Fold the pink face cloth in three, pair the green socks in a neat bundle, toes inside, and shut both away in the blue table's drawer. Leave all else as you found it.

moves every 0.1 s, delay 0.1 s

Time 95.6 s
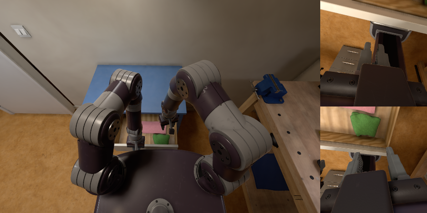C558 R510684330500600500595500531050e522562307 L464710299492597477600507499014e471583323 E500558

L500535510503500499500
L500522519507500498500
L500509530511500496500
L500501542515500495500
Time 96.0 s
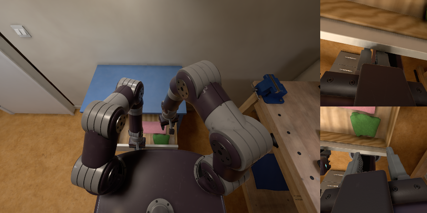C558 R510684330500600500595500531050e522562307 L464723304495598482600505499014e471598327 E500558

L500500551517500496500
L500499554518500497500
L501498554518500497500
L501498554518500497500
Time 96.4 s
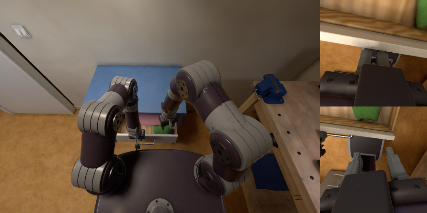C558 R510684330500600500595500531050e522562307 L464724324501600506600500500014e465597329 E500558

L500497553518499498500
L500497552517499498500
L500497551516500499500
L501498550513500499500
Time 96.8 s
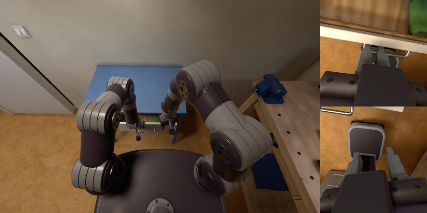C558 R510684330500600500595500531050e522562307 L464723346504596529600496500014e462598330 E500558

L500497545510500499500
L500497532506500500500
L500498518
L501499509
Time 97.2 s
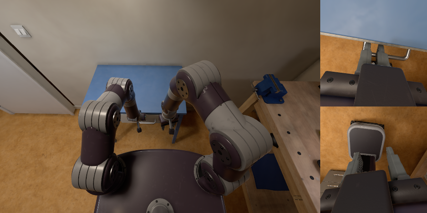C558 R510684330500600500595500531050e522562307 L464723362504592540600496499014e460601331 E500558

L501499508
L501498506
hold
hold
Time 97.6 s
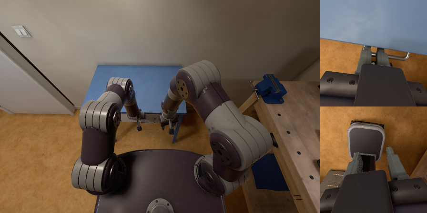C558 R510684330500600500595500531050e522562308 L464723365504592539600496499013e460601333 E500558

hold
L500495487497500500500
L500489468493500500514
L500478455489500501500
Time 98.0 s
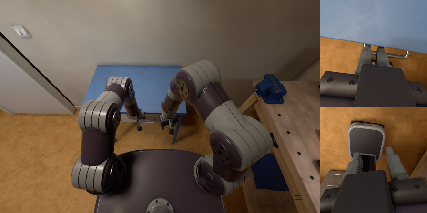C558 R510684330500600500595500531050e522562307 L464722361504593536600496499016e460600332 E500558

L501465458489500501516
L501456463488500502500
L500452466488500502516
L500451469487500501500
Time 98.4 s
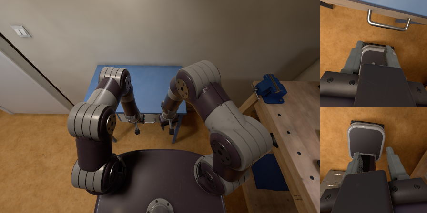C558 R510684330500600500595500531050e522562307 L464707346502598522600498500058e461584327 E500558

L500454471488500501500
L500470480492500501500
L501488489
hold
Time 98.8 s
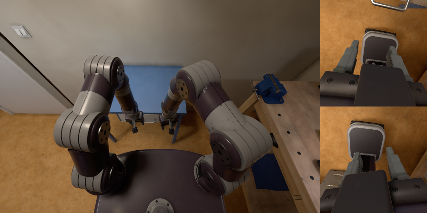C558 R510684330500600500595500531050e522562307 L464692337501599510600499500060e461566319 E500558

hold
L500499499499500500500
hold
hold
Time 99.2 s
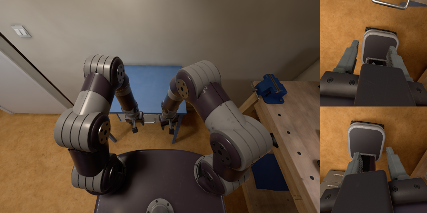C558 R510684330500600500595500531050e522562307 L464692336501600509600499500060e461566318 E500558

hold
L500500499
hold
hold
hold
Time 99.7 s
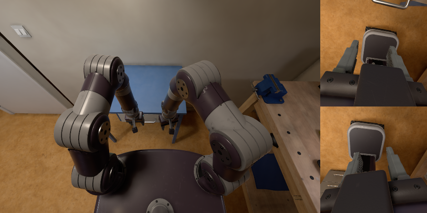C558 R510684330500600500595500531050e522562307 L464692336501600508600499500060e461566319 E500558

hold
hold
hold
hold
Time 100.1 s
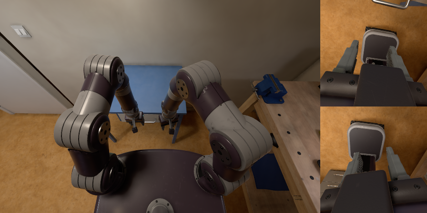C558 R510684330500600500595500531050e522562307 L464692336501600509600499500060e461566319 E500558

hold
hold
hold
hold
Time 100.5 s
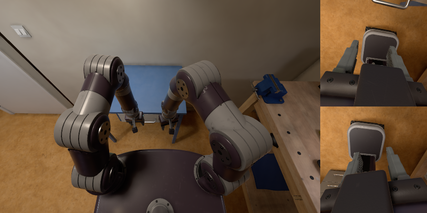C558 R510684330500600500595500531050e522562307 L464692336501600508600499500060e461566319 E500558

done
